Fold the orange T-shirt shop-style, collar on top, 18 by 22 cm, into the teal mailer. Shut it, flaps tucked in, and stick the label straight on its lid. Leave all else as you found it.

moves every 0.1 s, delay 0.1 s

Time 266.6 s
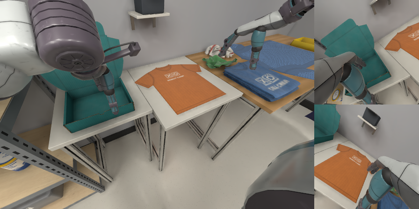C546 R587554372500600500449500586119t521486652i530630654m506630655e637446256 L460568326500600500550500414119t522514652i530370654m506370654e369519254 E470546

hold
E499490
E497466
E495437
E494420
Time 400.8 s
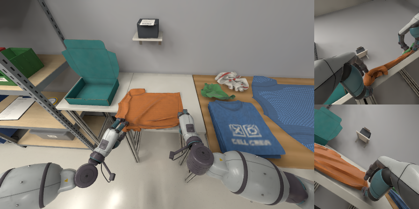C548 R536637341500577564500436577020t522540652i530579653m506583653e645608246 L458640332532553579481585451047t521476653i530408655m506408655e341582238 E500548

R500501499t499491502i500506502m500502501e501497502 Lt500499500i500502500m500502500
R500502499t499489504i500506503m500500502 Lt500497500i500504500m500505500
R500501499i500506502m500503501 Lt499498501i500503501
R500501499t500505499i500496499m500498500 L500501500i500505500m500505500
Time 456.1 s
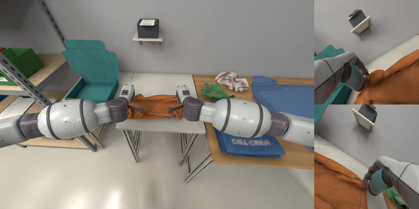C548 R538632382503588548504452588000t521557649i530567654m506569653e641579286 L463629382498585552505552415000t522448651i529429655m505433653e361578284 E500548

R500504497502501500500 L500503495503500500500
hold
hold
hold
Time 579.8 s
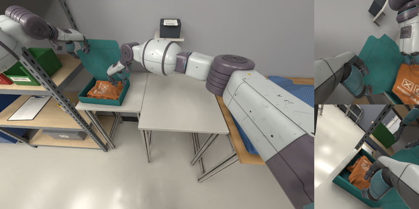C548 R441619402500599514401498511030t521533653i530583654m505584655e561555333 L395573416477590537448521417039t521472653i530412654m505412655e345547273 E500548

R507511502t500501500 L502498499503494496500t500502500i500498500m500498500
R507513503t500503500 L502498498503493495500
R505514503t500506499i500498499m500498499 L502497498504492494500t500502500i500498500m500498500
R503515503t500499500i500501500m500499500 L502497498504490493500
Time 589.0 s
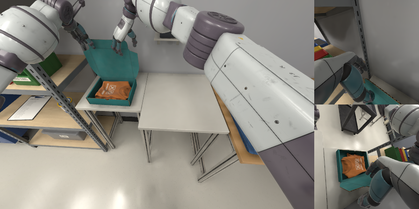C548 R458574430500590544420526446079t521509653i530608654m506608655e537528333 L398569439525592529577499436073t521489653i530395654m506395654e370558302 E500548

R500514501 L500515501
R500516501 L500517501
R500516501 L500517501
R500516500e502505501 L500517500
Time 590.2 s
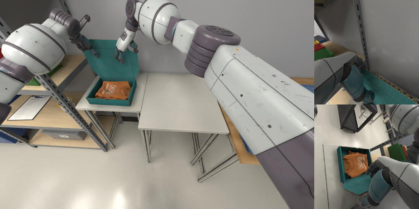C548 R458587431500590544418525449079t521509653i530608654m506608655e540535333 L398583439526592530579498439073t521489653i530395654m506395654e370565300 E500548

R503498496500512507500 L498497498500486493500
R502499496500512507500t500501500i500499500m500499500 L498499497499487493500
R500499497500511506500 L497499496500488493500t501500500
R499499496500510506500i500498500m500498500 L498499496500488494500t501499500
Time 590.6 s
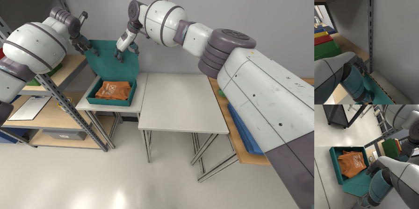C548 R458587430500590544409518464079t521508653i530608654m506608655e552538334 L397582438529589535588489454074t521490653i530395654m506395654e371565301 E500548

R499499495500509506500t501503500i500498500m500499500 L498500495500489495500
R500499496500509505500t502507500i500496500m500498500e520500499 L499499496500489495500m500501500
R499499496500509505500t502512500i500493500m499496499e516498500 L500500496499490494500t503498501
R498499497500509505500t503513500i500493500m499495499 L500501495499490494500t504497501i500501500m499502500
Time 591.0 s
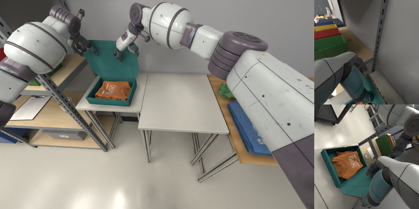C548 R458586428500590544404512476076t519510653i530605654m507608655e560539334 L396582437530587540593482469074t518490653i530395654m506395654e372567301 E500548

R498499497500509505500 L501501495499490495500t504495500i500503500m499501500
R497500496500509505500t503510500i500495500m499492500 L502501496500489495500t504492500i500505500m499503500
R497500497501509505500t503506500i500498500m499494500 L502501497500489494500t504488500i500507500m499505500
R496500497501509505500t503503500i499500500 L502502496499489494500t504486500i500508500m499508500e503500503
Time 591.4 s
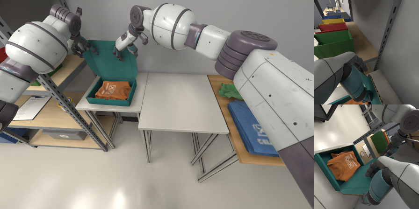C548 R458586426500590543401506488063t519518653i530598654m507606654e565539334 L396582435530585544595476481070t518486653i530398654m507393654e373568302 E500548

R496500497500508504500t503500500i500502500 L502502496499490494500
R497500497500507504500t503498500i500503500m499498500 L502502497499491495500t504493499i500504499m499507499
R497500498500506504500t503498500 L502502499499493496500t503499500i500500499
R498500500501505503500t503499500 Lt503506500i500496500m499503499
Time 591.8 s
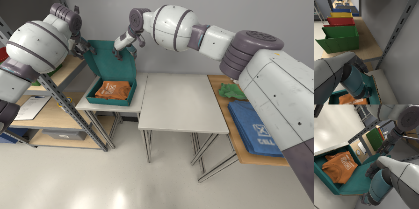C548 R456585425500590543400501498062t518517653i530598654m507601654e569538334 L397581433530582548595469494053t519475653i530406654m507397655e374568302 E500548

Rt504500500m498500500 L501501500500498499500t503509501i500493501m499501500
Rt505501501 Lt503510501
Lt504509501
R500500501t506502501m498501501 L501501500499499499500t504508500
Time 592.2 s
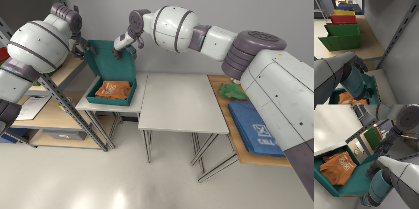C548 R456585424499590544400499501065t518514653i530600654m507599654e570538333 L397581433530582549594467497061t519481653i530400655m507398654e374568303 E500548

Rt506503501m498501501 Lt505507500m498502500
Rt507503501
Rt506503500m498501500 Lt505504500
Rt506504500m498501500 Lt505503500
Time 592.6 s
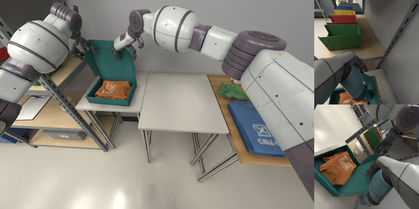C548 R456585424499590544400499501065t520514654i530600654m506600655e570538334 L397582433530582549594467497066t519486653i530400655m506399654e374568303 E500548

Lt506503501
hold
Rm498502500 Lt506502501m499502501
hold
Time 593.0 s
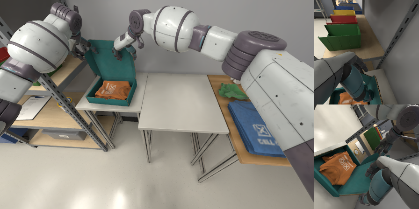C548 R456585424499590544400499502064t522515653i530600654m505600655e570538333 L397582433530582549594467497066t521486653i530400655m506399654e374568303 E500548

Lt502499500i500501500m500501500
Lt501494500i500504500m500502499
Rt503502500i500499500m500501500 Lt500493500
Rt500503500i500498500m501499500 L501501500t501490499i500506499m500504499
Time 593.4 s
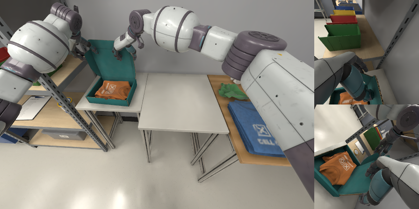C548 R456585424499590544400498502064t522515653i530600654m505600654e570538333 L397582433530582549594467497065t521486654i530401655m506398655e374568303 E500548

R499500500500503501500t500508500i500495500m501497500 L501501500500498499500
R498500500500504502500t500513499i500493500m500496500 L502501499500496498500t501494499i500505499m500507499
R497500499500505502500t501515498i500493499m500495499 L503501498500495498500t501498500i500503500
R496499499500505502500t501515498i500493499m500494499e501494500 L504501498500495497500i500501500
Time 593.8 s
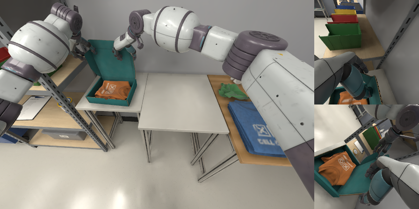C548 R456585424499590544400497504059t521518653i530595655m506598654e571538333 L397582433530582550594466500053t521476653i530407654m506399654e375569303 E500548

R495498498500506503500t502514498i500494499m500494499 L505501498500495497500t500502501i500498501m499505500
R495499498500505502500m500495500 L505501497500494496500t500504501i500496501
R495501498500503502500t502510499 L505501497500495497500t500502500i500498501m499500500
R494500500501502501500i500499500m499497500 L504501498500496497500t500497500i500502500m500501500
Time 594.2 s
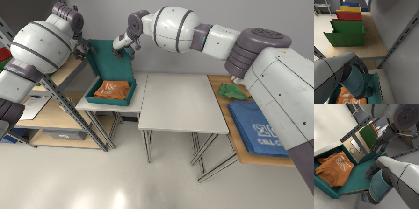C548 R454585424500590543401494512044t521525652i530587653m506593654e571537333 L398582432529580552592462507053t522477653i530406654m506402655e376570303 E500548

R495500500t501506500 L504502498499496498500t500492499i500505499m500502499
R494500500 L505503497499497498500t501488498i500508499m500505499
R495501500m500499500 L506504497500497498500t501488498i500507499m500506499
R495501500500500500500t502510499i500499500m500499500 L507504498500498498500t500490498i500507499m500506499
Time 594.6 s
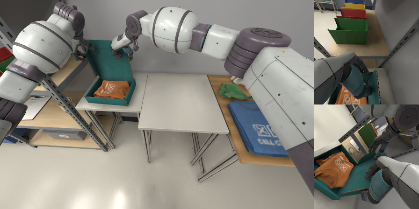C548 R453585423500590544401493513043t520525653i530586653m506590654e571537333 L399582431528580553591460512045t522471652i530410654m506401654e377571304 E500548

R495500500i500498500 L507504498500498498500t500494499i500507499m500506500
R495500500500499500500t502513498i500497500m500499500 L507504498t500498500
R495500500500498499500 L507504497500499499500t500499500
R494500500500497498500t501514497i500495499m500495499 L507504498t500501501
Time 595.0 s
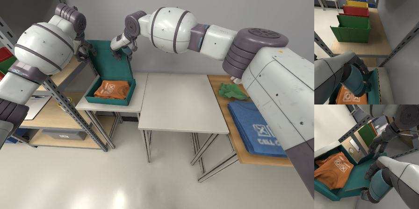C548 R452585423500590544401494513039t522527653i530584653m506589654e569537334 L401583430528579555590458514031t522461651i531412654m506408654e377572304 E500548

R494499500500496498500m500495500 L507504498499499499500i499504500
R495499500500495498500t500510498i500498500m500497500 L506504498t500501500
R496500501500495498500t500509498i500499500 L506503499t500499499i499506499
R497501501500495498500t500507499i500500501 L505503500500500499500t500499500i499506499
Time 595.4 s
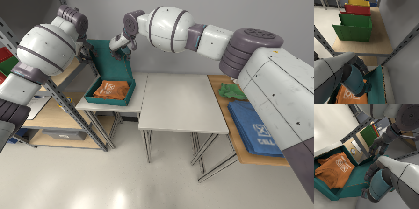C548 R450585424500590544400496508029t522532652i530580653m506584653e567537334 L403584429528579555589457516031t522462652i530412654m506409654e378573304 E500548

Rt500509499i500499500 L504502500t500504501i500503499m500498500
R498500500500498499500m500499500 Lt499503501i500504500m500501500
Rt500508499i500496500m500496500 Lt500502501m500502500
Rt499493502i500505502m500500501 Lt500499500i500502500
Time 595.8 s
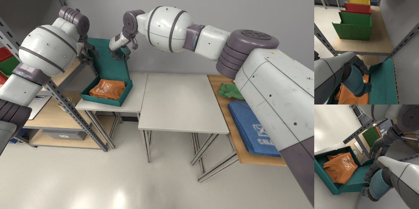C549 R449585424500590544400498503022t522539651i530579653m506584653e565538334 L404585429528579555589457517032t522464652i530415654m506408654e378574304 E500548

Rt499491502 Lt499504501i500498500m500499500
Rt499491502 Li500498501m500502501
Lm500504501
Rt500499500
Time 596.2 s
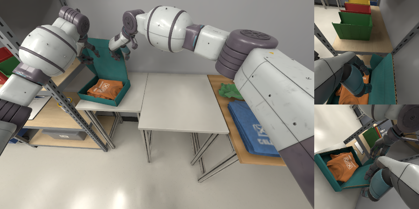C548 R449585424500590544400498503030t521533653i530584655m506584654e564538334 L404585429528579555589457516034t521467653i530415654m506410654e378574304 E500548

Lt500501500m500503500
Lm500502499
Lm500501500
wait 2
L499498500500501501500
L497495500500503502500
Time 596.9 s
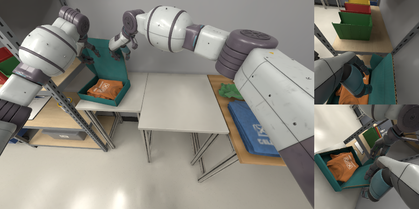C548 R449585424500590544400498503032t521532653i530584655m506584654e564538334 L404585429528579555589457516033t521469653i530415655m506415655e378574304 E500548

L495490501500506503500
L493486502500508504500
L491484503500510505500e491486498
L490483503499511506500
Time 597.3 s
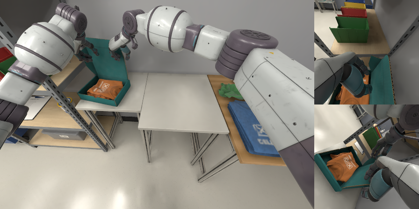C548 R449585424500590544400498503032t521532653i530584655m506584654e564538334 L402581429529580552591460510033t521469653i530415655m506415655e377571303 E500548

L488483503499512506500
L488484503500513507500
R501501500500499500500 L488488504500513507500
L488490504500513506500
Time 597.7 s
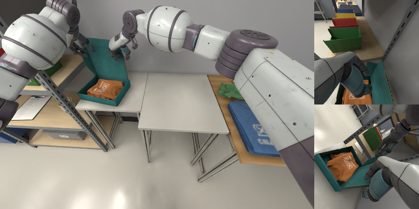C548 R449585424500590544400498503032t521532653i530584655m506584654e564538334 L398575430530583546595469494033t521469653i530415655m506415655e373566303 E500548

R501500499501498500500 L488494505500513506500
R501500499502496500500 L487496505500513507500i500501500m500501500
R502500499502495501500 L486497506500514508500
R503501499502494501500i500499500 L485497507500515508500
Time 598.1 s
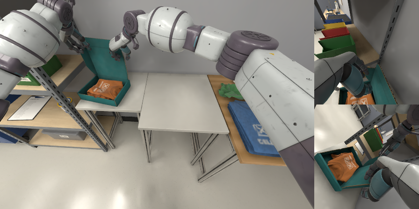C548 R450585424498589545400498499032t521532653i530584655m506584654e565539334 L393572432530587540595478476033t521469653i530415655m506415655e370563301 E500548

R503501498503493501500 L484498508500515508500
R503502498503493501500e506504499 L484498509500515508500t500499501i500501500e492491496
R503501498503492501500 L486499508500514508500t500499501
R503500498503492501500t500501500m500499500 L487498507500513507500t500499500m499501500
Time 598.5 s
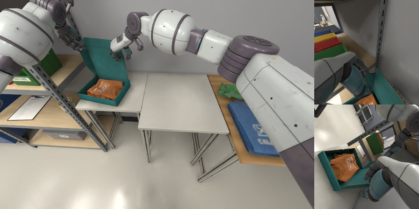C548 R450586423493587548401497490031t521532653i530583655m506584654e568541334 L387571435528590533589489456032t521469653i530416655m506416655e368560300 E500548

R503501498503491500500 L490499506500510505500
R503501498503491500500 L493500506500508504500m500501500
R503501498503491501500 L497503505500506503500
R504502498503492501500 L498507504500504502500t500499500
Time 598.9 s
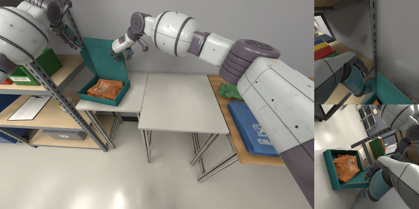C548 R451585422486585551403497477030t521533653i530583655m506583654e570544333 L382571438525593528582495442030t521468653i530417655m506417655e367557299 E500548

R504501499503492501500 L499511503500503501500
R503501498503492501500 L500516502500502501500
R502501498503493500500 L499519502501502501500
R502501499502494500500i500499499m500501500 L499521502501502501500i500501500m500501500
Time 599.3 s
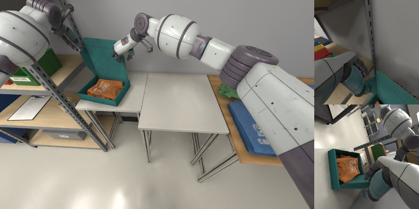C548 R452586421478582552406497465030t521533653i530583655m506583654e572548333 L382575439524593526579497438029t521467653i530417655m506417655e367559299 E500548

R501501499502495500500i500499500m500499500 L499519502500502501500
R501501499501496500500 L500519501
R501500499501497500500m500499500 L500514501500501501500
R501500500501498500500 L499509501
